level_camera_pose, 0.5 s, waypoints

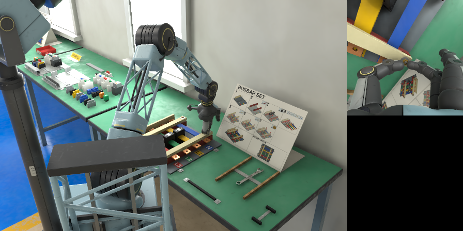R 143 991 1585, 6 98 20, 31 -21 93, 5, tips 0 -14 157, 30 95 177, 0 14 162, -30 94 176. Base. Camera 1066, -2 49 87, 100 4 0
R536748646506598520531479593005t500500500i500500500m500500500r500500500 B500500500

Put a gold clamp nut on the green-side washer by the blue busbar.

R536747646506598520530479593000t500506497m500488493
